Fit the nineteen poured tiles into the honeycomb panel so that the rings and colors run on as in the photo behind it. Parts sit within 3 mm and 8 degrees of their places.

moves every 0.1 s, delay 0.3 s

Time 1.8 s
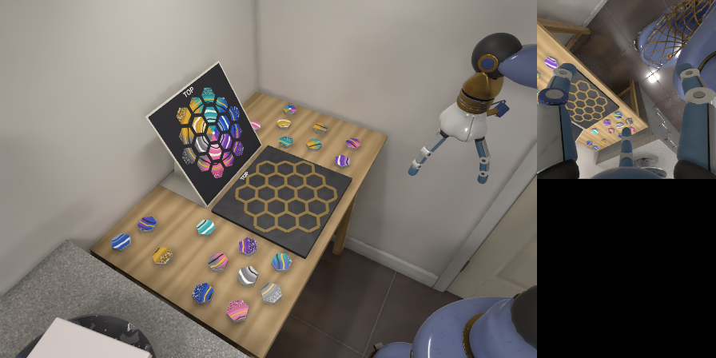C547 R599645398500600501482501402142t500418647i571541647m429541647e653583337

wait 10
R497501499t500506500i495497500m505497500
R493503497499499500500t500512500i490494500m510494500
R484508493499498500500t500511500i490494500m510494500
R475513489500497500500t500509499i491495499m509495499
R463519483500496500500t500506500i491495500m509495500
R454524479500495500500t500505500i490495500m510495500
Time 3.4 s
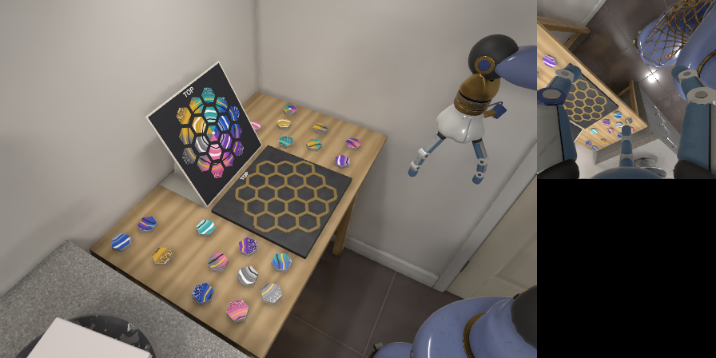C547 R596646397500600500484500401126t500429647i562536647m438536647e652583338

R447528476500494500500t500506500i490494500m510494500
R444529474500494501500t500507500i490494500m510494500
R443529474500494501500t500508500i490494500m510494500
R443529475500494501500t500508500i490494500m510494500
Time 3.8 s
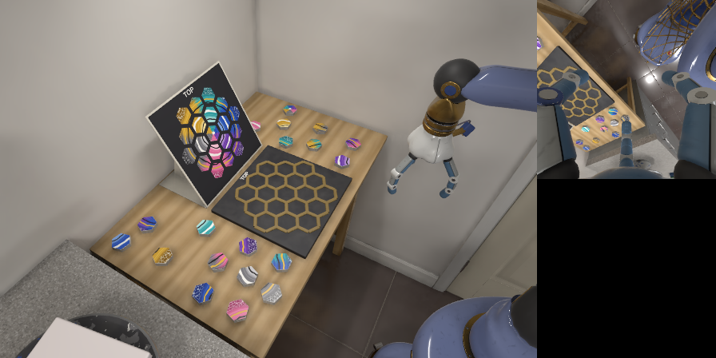C547 R578656389501600500491500400105t500436647i551530647m449530647e641580341

R442529475500493501500t500508500i490494500m510494500
R442529474500493502500t500508500i490494500m510494500
R442530474501494502500t500509500i489494500m511494500
R442530474501494501500t500510500i495497500m505497500
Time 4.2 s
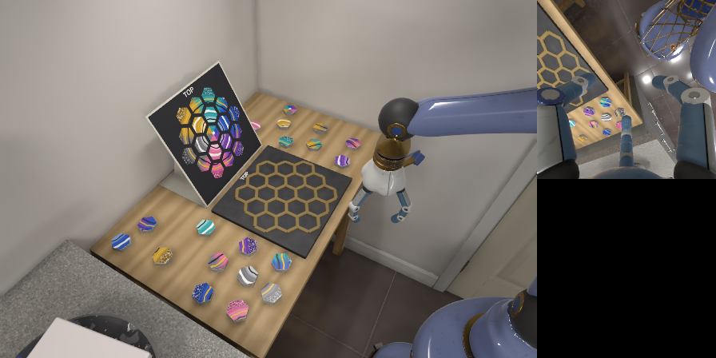C547 R554668378501600500500500400080t500446647i539523647m461523647e625581349

R442530474500494501500t500512500i495497500m505497500
R442530474500493501500t500512500
R442530474500493502500t500501499i496498499m504498499
R441530474501494502500t500504499i492495498m508495498
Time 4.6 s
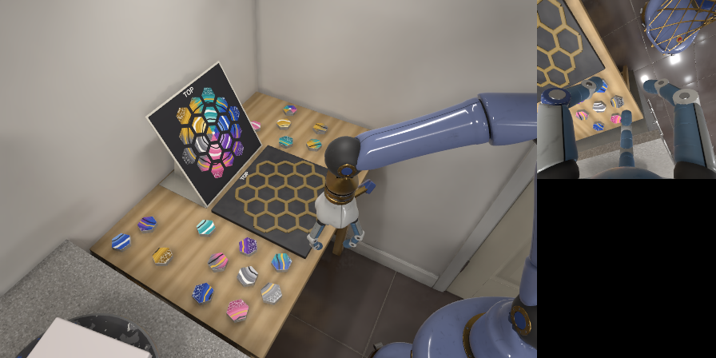C547 R530681368501600500509500400059t500458647i531518647m469518647e605590362

R441530475501494501500t500504500i499500500m501500500e443533498
R443530474500494501500t500506500i496498499m504498499e444535492
R447528476500494502500t500500501i503502501m497502501e450536491
R453526479501495502500t500501500i501501500m499501500e458540494
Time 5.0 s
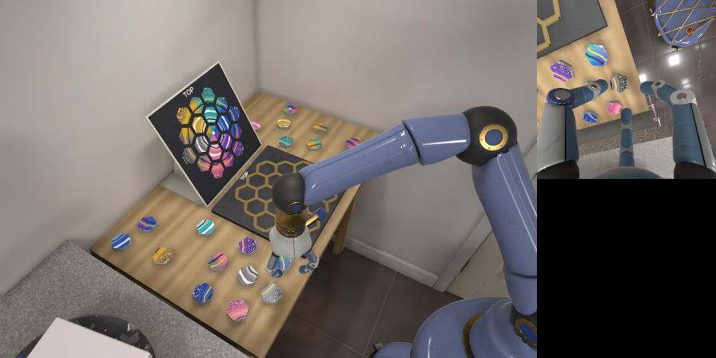C547 R506693358501600500518500402046t500464646i525514646m475514646e581604365

R463526484501496501500i503502501m497502501
R473526489500497501500
R483520493
R491513497
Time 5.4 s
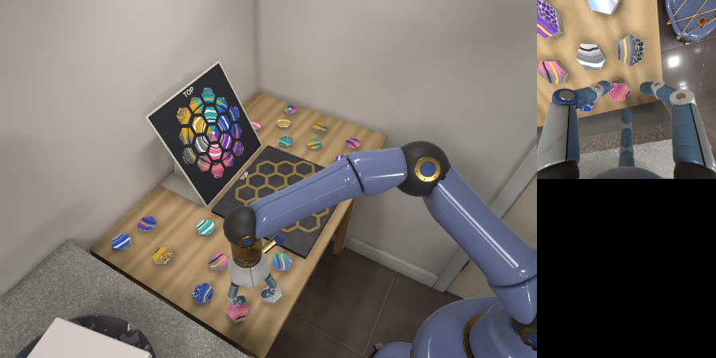C547 R486704349501600500525500403047t500467647i526516646m474516646e562620362

R496506499501499501500
R498502499
hold
hold
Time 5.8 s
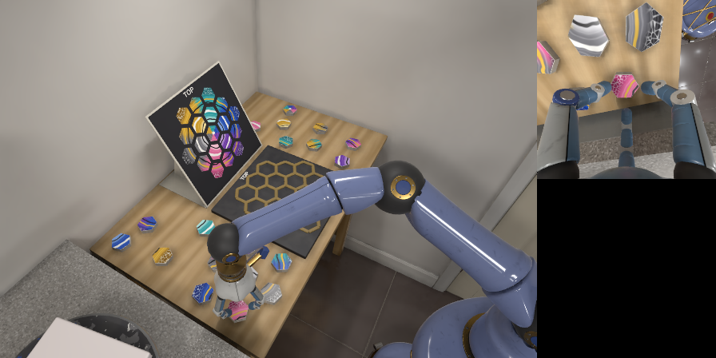C547 R481710347501600500527500404048t500467646i528516647m472516647e558625360

hold
R500490501
R501480501
R503474501
R507474501499501500500
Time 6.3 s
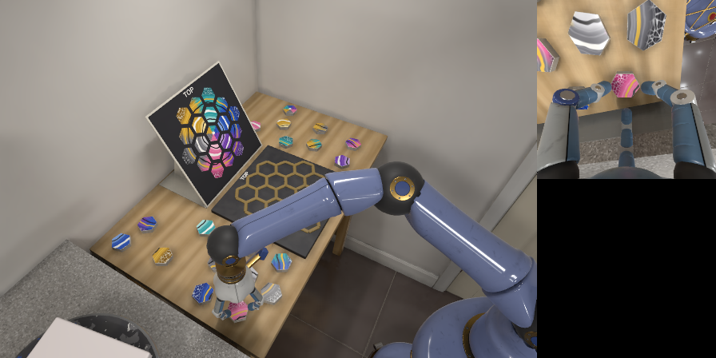C547 R481710347500600500528500404049t500467646i528516647m472516647e558625360

R514477502
R524480504500501500500
R535477505500501500500
R543473507e540465508
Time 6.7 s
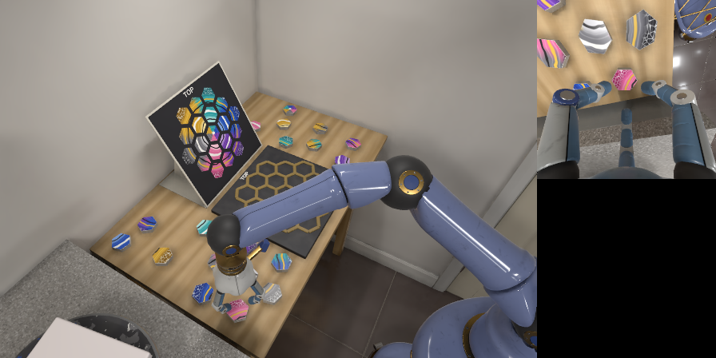C547 R483700347500600500527500404049t500467646i528516647m472516647e562619361

R550469509500502499500
R552467509500502499500
R554466509499502499500
R554466509499502499500
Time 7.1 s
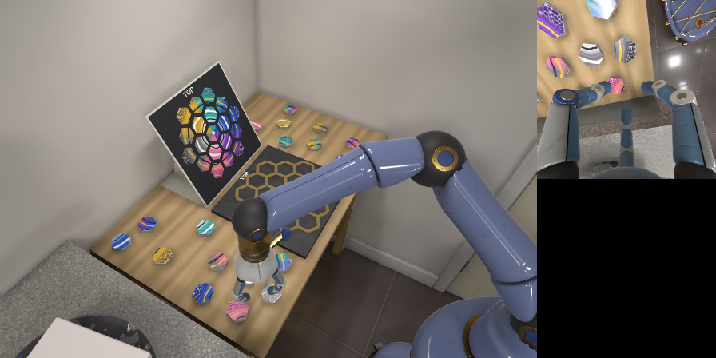C547 R498690349499600500525501403049t500467646i528516647m472516647e579604364

R554467509
R554467509500502498500e555471480
R554466509499503498500
R553467508
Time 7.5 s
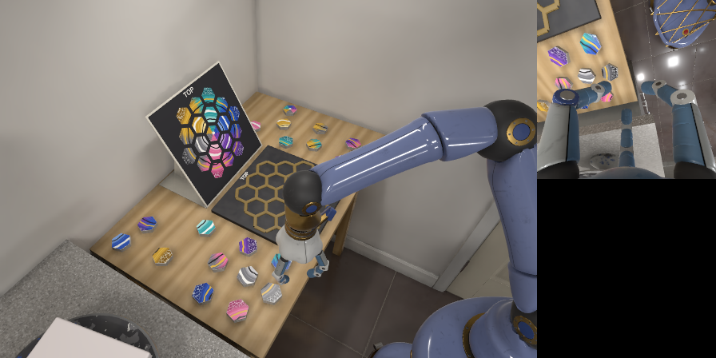C547 R520676353498600500522501403049t500467646i528516647m472516647e602591362

R550469508499502499500
R544472508
R535478506
R525484505499501498500
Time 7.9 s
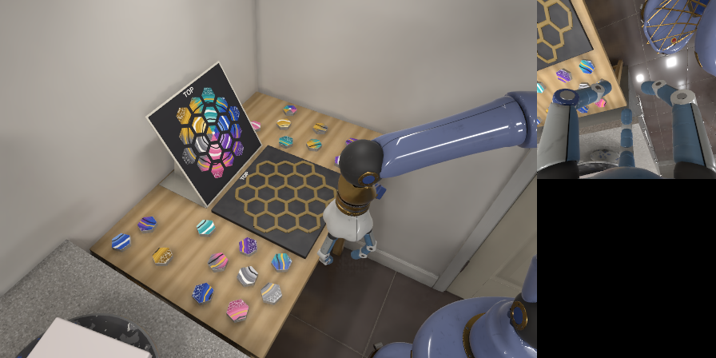C547 R542662356498600500519501402049t500467646i528516647m472516647e626582352

R515490503
R508494502
R504498501500500499500
hold
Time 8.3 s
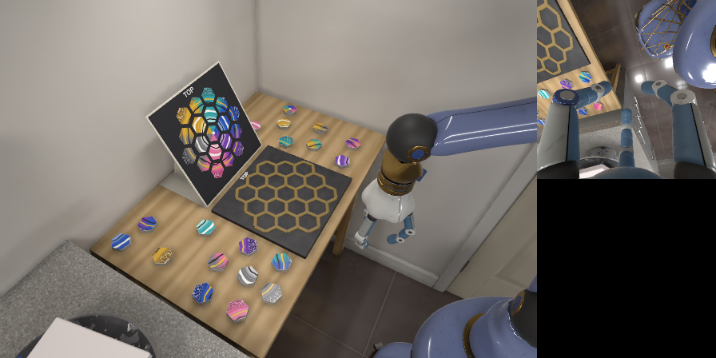C547 R556654358499600500517500401049t500467646i528516647m472516647e637584351

hold
R500499500
hold
hold
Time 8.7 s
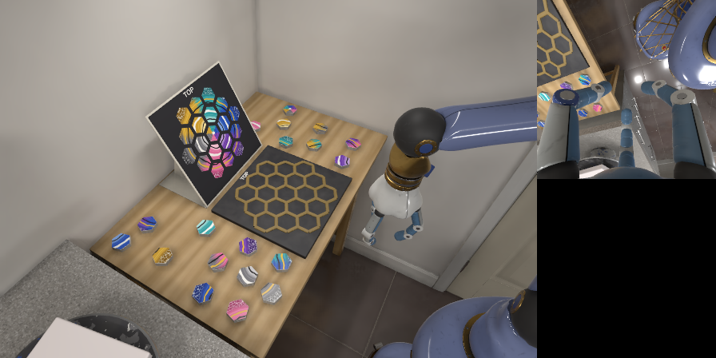C547 R557653358500600500517500401049t500467646i528516647m472516647e638584351

hold
R500499500
R501497500501500501500
R503493500501500502500e506498492
R504490500501501502500e508495485
R505488500502501503500e508493480
R505487499502501503500e509492476
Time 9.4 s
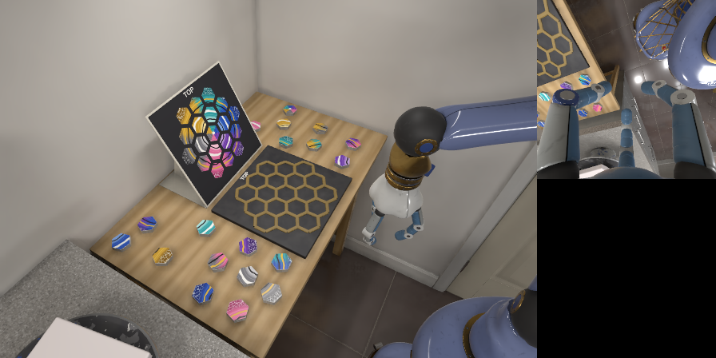C547 R558652358499600501517501401049t500467646i528516647m472516647e640584350

R506487499503500502500e507491471
R505488498503500502500e504491468
R503489497503500501500e501491466
R502491496503500501500e497491465
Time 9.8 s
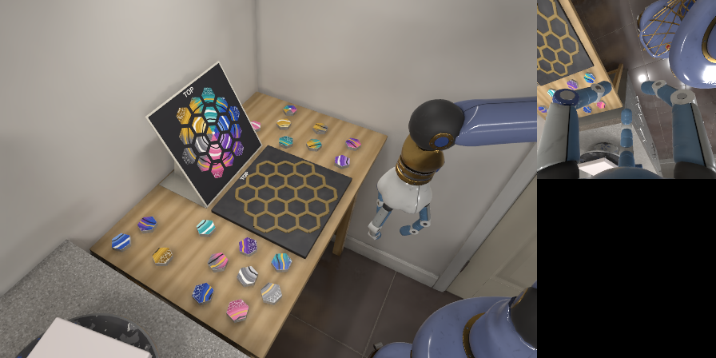C547 R560647358495600503516504401049t500467646i528516647m472516647e643581340

R501495496502500500500e492491465
R500499497501500499500e487492467
R497503499501500498500e483493471
R496506499500500497500e480494476
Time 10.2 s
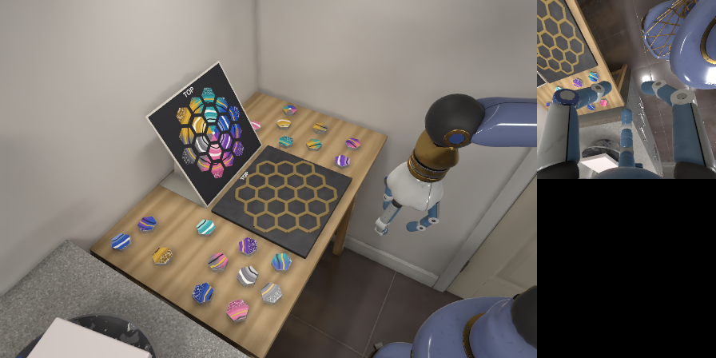C547 R561643357493599508516509402049t500467646i528516647m472516647e642577326

R496509500498500497500e478495480
R495511502497499498500e478496485
R495512503497499498500e479497490
R496513503497500498500e481498494
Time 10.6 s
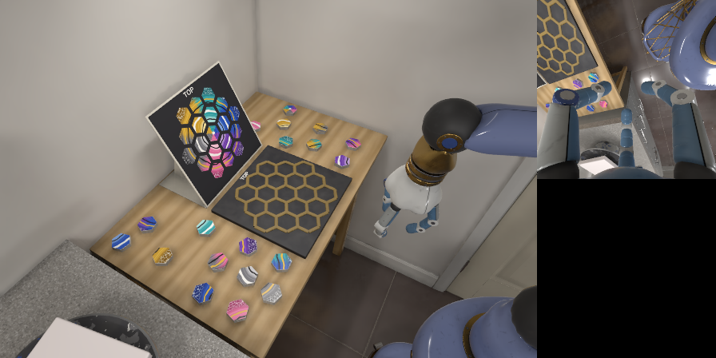C547 R560645356496600509516509402049t500467646i528516647m472516647e634574315

R497512503497500499500e484499497
R497510503497500499500e486499499
R498508502497500500500e489499500
R498506501497500500500e492500500
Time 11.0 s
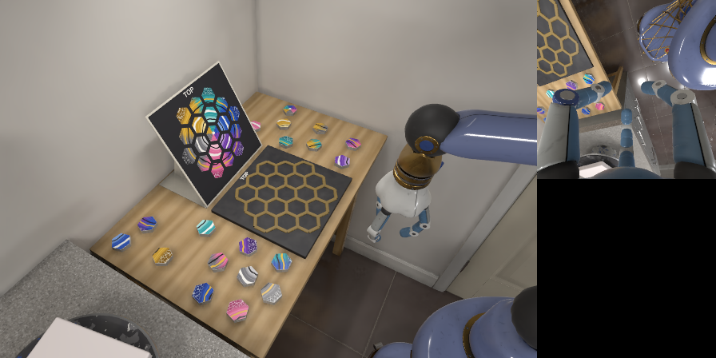C547 R558650357499600504517504402049t500467646i528516647m472516647e626573312

R499503501
R500501501
hold
hold
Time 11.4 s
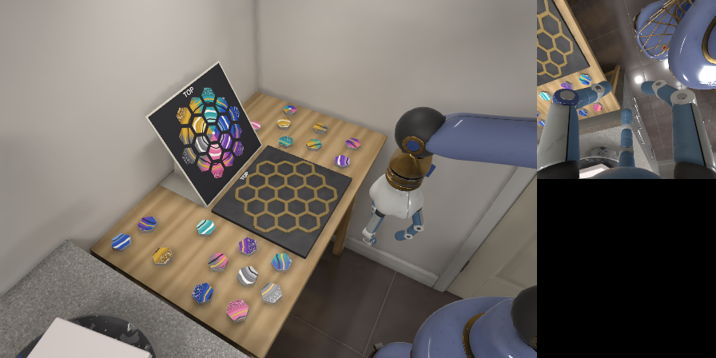C547 R557653358500600500517500402049t500467646i528516647m472516647e623573312

hold
R497502499
R493505499
R485510498
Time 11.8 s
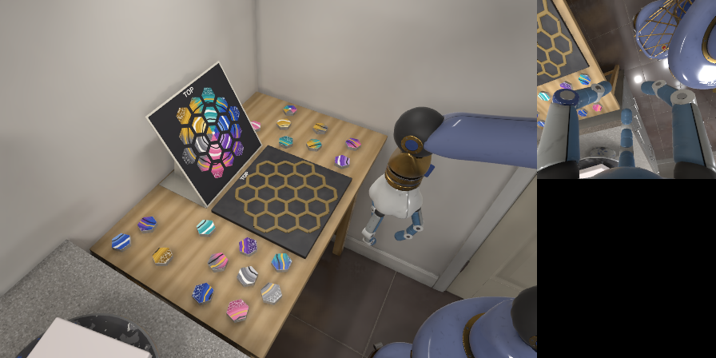C547 R557653358500600500517500402049t500467646i528516647m472516647e623573312

R476516497
R466523495500499500500
R457529493500498500500
R451534492500498500500
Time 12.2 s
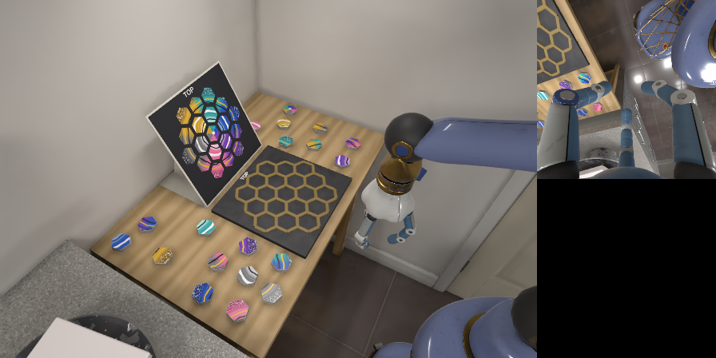C547 R550659357500600500518500402049t500467646i528516647m472516647e618573315

R447537491500498501500
R446537491501498501500
R447537491501498501500
R446537491500498501500
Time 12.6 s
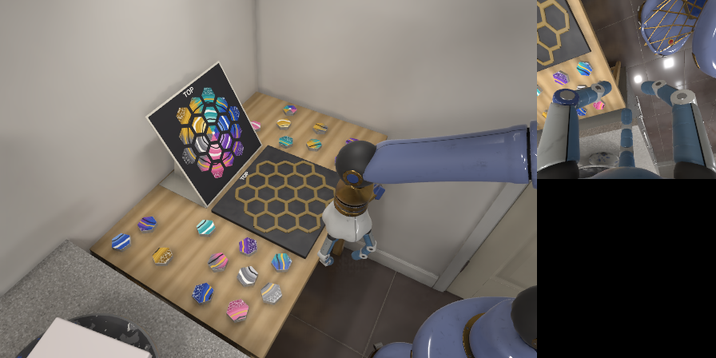C547 R532671355501600499520499402049t500467646i528516647m472516647e600576324

R446537492500498502500
R446537492500498502500
R447536491500498502500
R450534492
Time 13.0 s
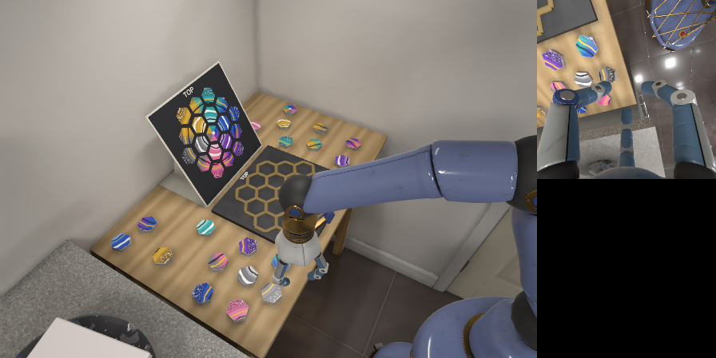C547 R510686351501600500523499403049t500467646i528516647m472516647e578586330

R455531493501499501500
R465530495501498501500
R474529496
R485521498
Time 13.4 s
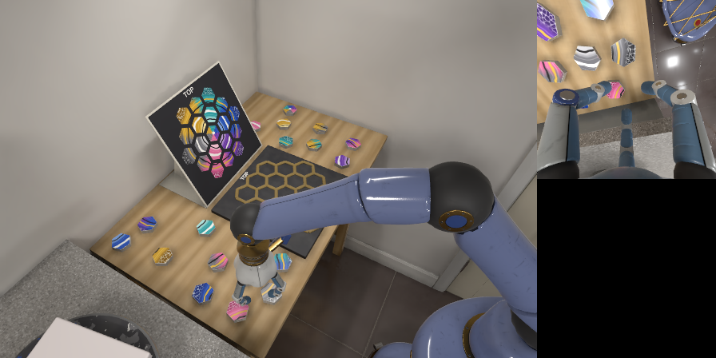C547 R489700348501600500525499403049t500467646i528516647m472516647e560602333

R492513499
R496506500
hold
hold
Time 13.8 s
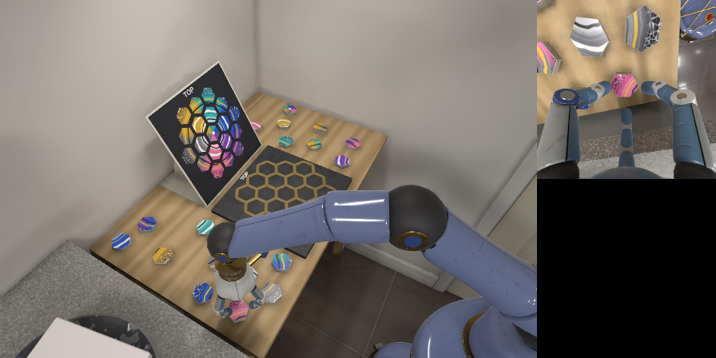C547 R482710347501600500527500404049t500467646i528516647m472516647e553611333

hold
hold
R499505500
R499510499499499501500
R499512499
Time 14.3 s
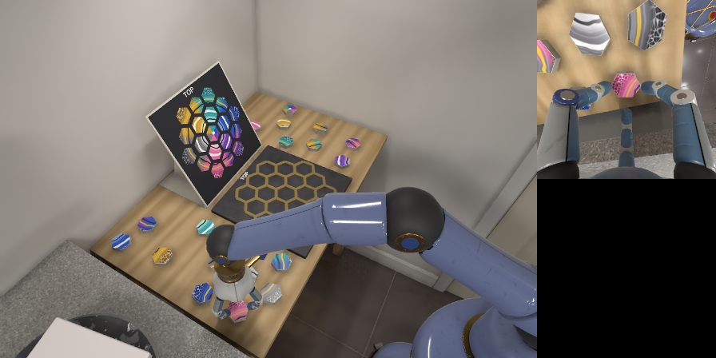C547 R481710347500600500527500404049t500467646i528516647m472516647e552611333

R499511500
R499511500
R500510499
R500508499
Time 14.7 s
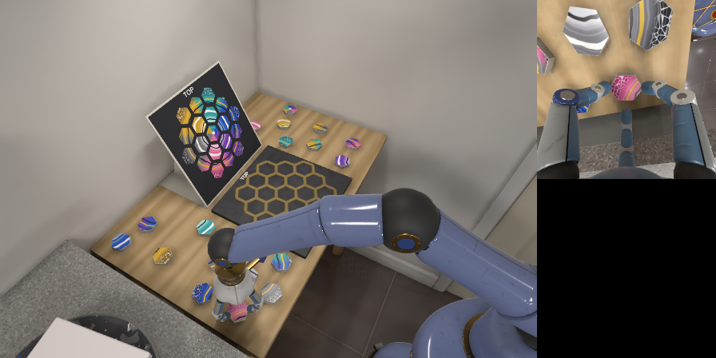C547 R480715347500600499528500404049t500467646i528516647m472516647e551614334

R500505500t500502500i497498500m503498500
Rt500508500i493495500m508495500
Rt500512500i489494500m511493500
Rt500506500i495497500m507495500
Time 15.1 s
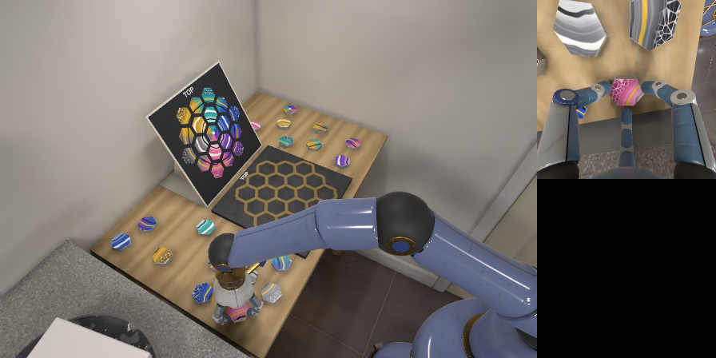C547 R480718347500600499528500404048t500468646i527516647m473516647e550615334

R500501500t500505498i492495497m508495497
Rt500506497i489494495m511494495
Rt500508497i488493494m512493494
R500500501t500509497i486493494m513493494
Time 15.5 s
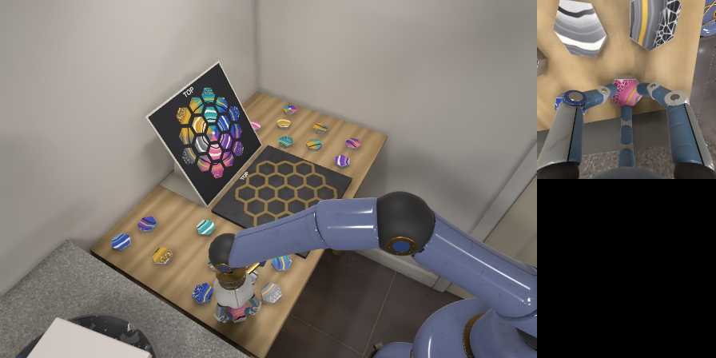C547 R480718346499600499528500404034t500475646i522512647m478512647e550615334

R500498501t500510497i485492494m514492494
R500494500t500511496i484491493m515492493
R500489500i483491492m516491492
R502484502500502500500
R504480505500506500500
R508478511500514500500
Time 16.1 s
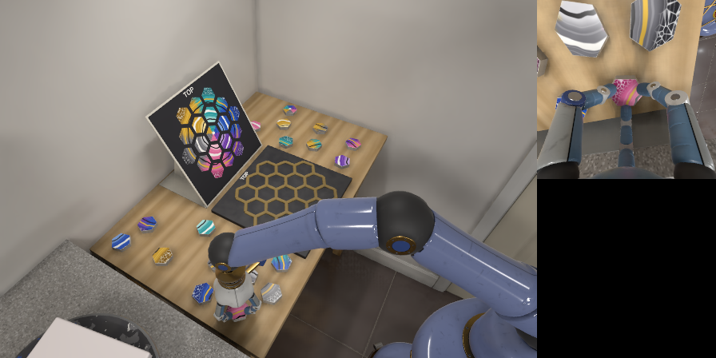C547 R480716347499600499528500404034t500475647i522512647m478512647e551614334

R513479518500523499500
R519480526500533499500
R524480532500541499500
R528487537500547499500e513485501
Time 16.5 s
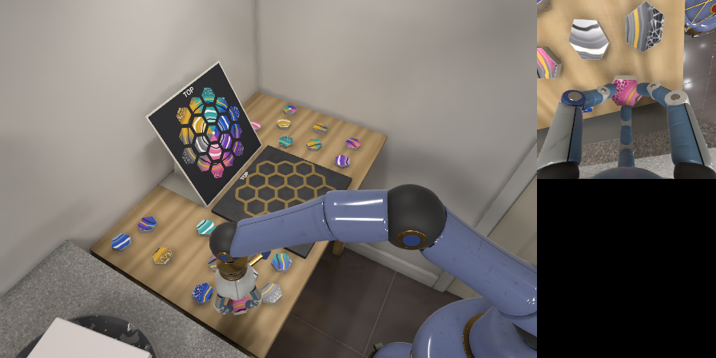C547 R483708350499600500514500401034t500475647i522512647m478512647e555608334

R529495540500550499500
R529500540500551499500
R530500541500551499500
R530500540500551499500
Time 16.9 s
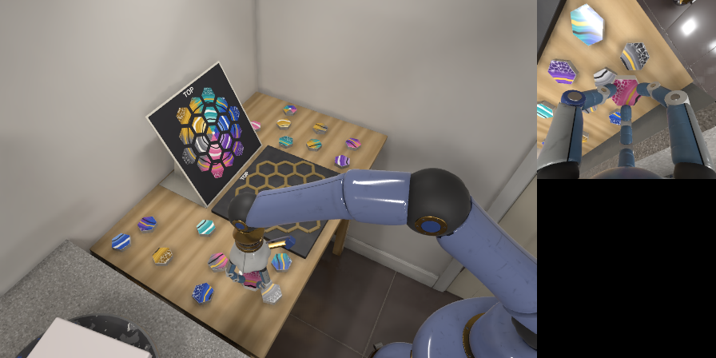C547 R493702364499600500454499411034t500475647i522512647m478512647e561602335

R529500541500551499500
R529500541500551499500
R529500541500552499500
R530500540500552499500
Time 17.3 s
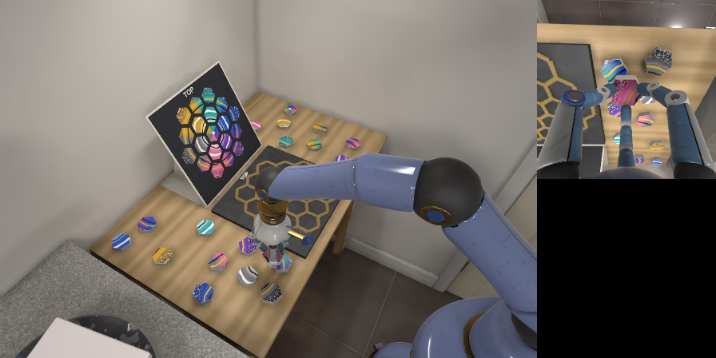C547 R506702380499600500406499465034t500475647i522512647m478512647e564600338

R529500540500550499500
R527500537500546499500e498507509
R524501534501542500500
R518504525501533500500
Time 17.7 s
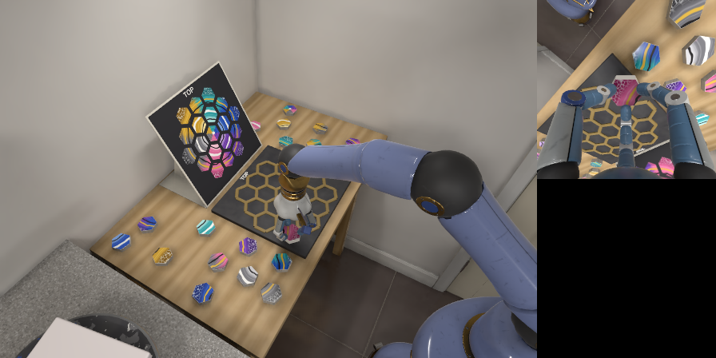C547 R518702397500600499408500539034t500475647i522512647m478512647e565601343

R514507519500524500500
R509509512500515500500
R505508507500508500500
R502506502501503500500
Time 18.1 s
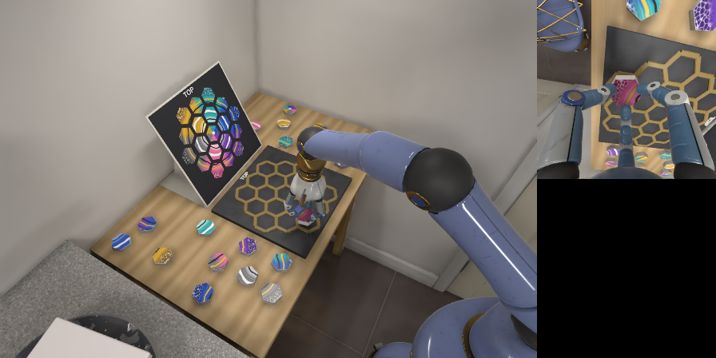C547 R528703410500600500442500581034t500475647i522512647m478512647e564604347

R500504500501501500500
R500502500
R500502500
hold
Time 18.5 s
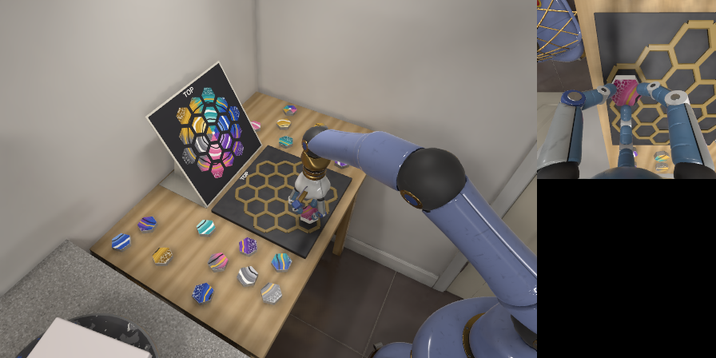C547 R530706412499600500451500587034t500475647i522512647m478512647e563606348

hold
hold
R500507500
R499513500500499499500
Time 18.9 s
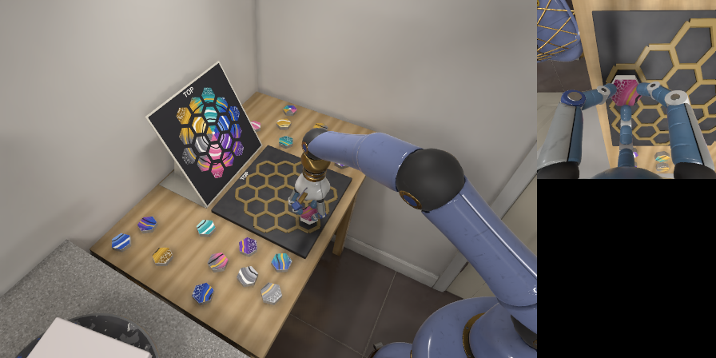C547 R530707412499600500451499587034t500475647i522512647m478512647e563606348

R499513501
R500508501
R500505501
R500506500
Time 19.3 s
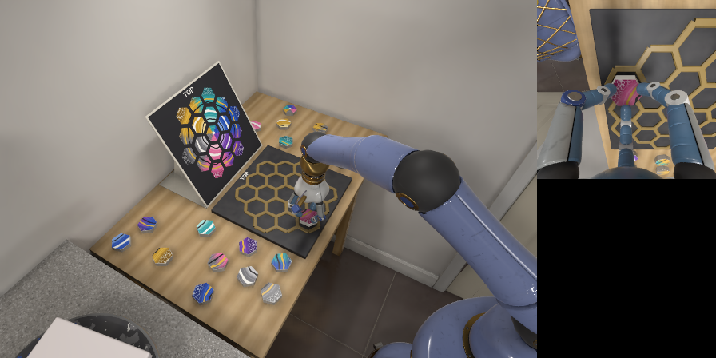C547 R529711412501600500450500587034t500475647i522512647m478512647e561608349

R500507500
R500506500
R500504500t500508497i488494495m512494495
Rt500501499i497499498m503499498
